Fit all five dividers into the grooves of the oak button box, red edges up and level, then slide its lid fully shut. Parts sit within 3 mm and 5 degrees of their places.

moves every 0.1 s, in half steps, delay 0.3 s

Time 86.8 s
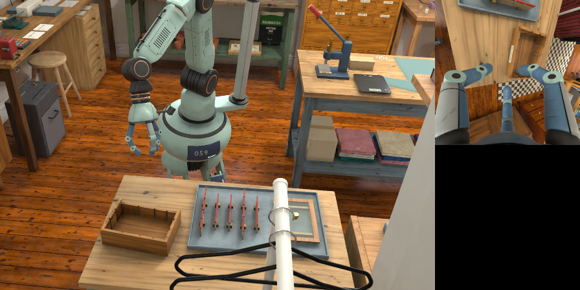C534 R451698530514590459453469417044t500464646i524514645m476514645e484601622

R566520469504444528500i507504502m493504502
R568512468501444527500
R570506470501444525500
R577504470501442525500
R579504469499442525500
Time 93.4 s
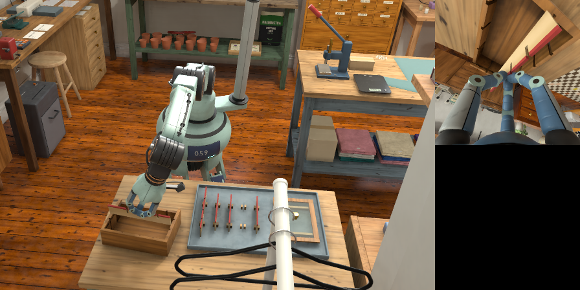C534 R448718484462592512479504402000t500492646i504505644m495504645e481654562

R503494497480498502500
R504494499473498501500
R502494499477498500500
R501496498485498500500
hold
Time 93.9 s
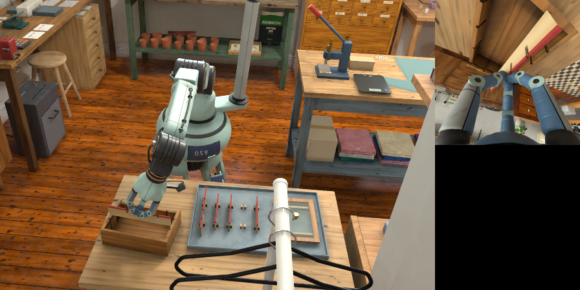C534 R448717483461592504480495402000t500492646i504505644m495504645e482647566

hold
hold
hold
R497508503498500501500
R495516505496500499500
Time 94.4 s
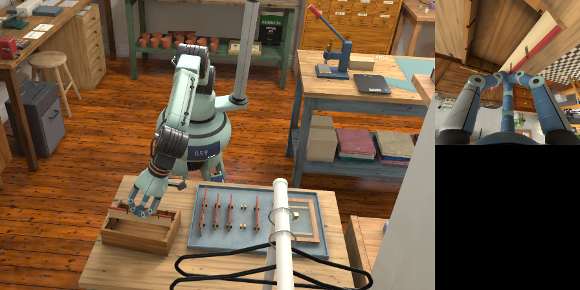C534 R448717482460591492481484403000t500492646i504505644m495504645e483639571

R497516503
R500512500498500501500
hold
R502504499
R501502502
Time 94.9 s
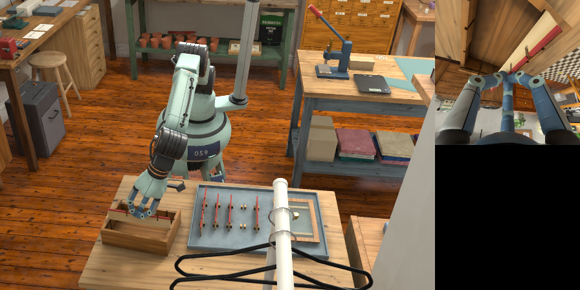C534 R448719482460591490481482404000t500492646i504505644m495504645e483638571

R501504502
R500506500
R500508500
hold
hold
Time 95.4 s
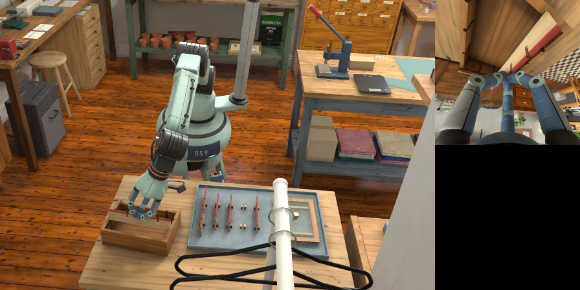C534 R448720482460591490481481404000t500492646i504505644m495504645e483638571

hold
R500502500
R500494500
R498492501502500499500
R496492501502502499500
R496498501502502499500
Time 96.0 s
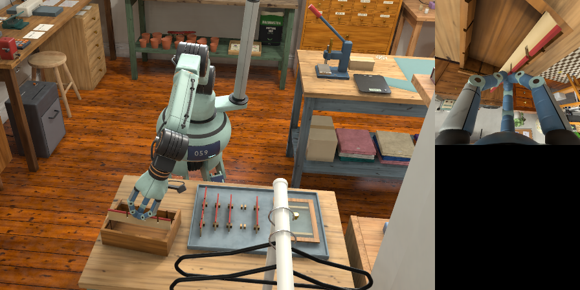C534 R448720483460591490481481404000t500492646i504505644m495504645e483638571

hold
hold
hold
R500500500498500501500
R502502499496500501500
